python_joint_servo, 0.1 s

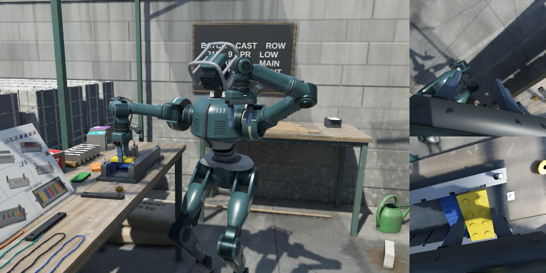R joints 103 51 -96 101 -81 93 -59, 466 -245 85, 0 0 -100, 95 31 0, 48. L joints 136 52 -104 97 -59 109 -81, 401 267 277, 0 0 -100, 79 -62 0, 64. Torso joints 257. Base. Camera 1487 679 475, -87 -45 -21, -46 89 2
right.servo_j([1.803, 0.893, -1.683, 1.755, -1.419, 1.615, -1.028])
right.gripper.move(0.048)
left.servo_j([2.368, 0.902, -1.807, 1.685, -1.025, 1.907, -1.420])
left.gripper.move(0.064)
torso.move(0.257)
base.move(0.000, 0.000, 0.000)

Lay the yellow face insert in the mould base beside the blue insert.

right.servo_j([1.797, 0.890, -1.690, 1.763, -1.435, 1.609, -1.010])
right.gripper.move(0.038)
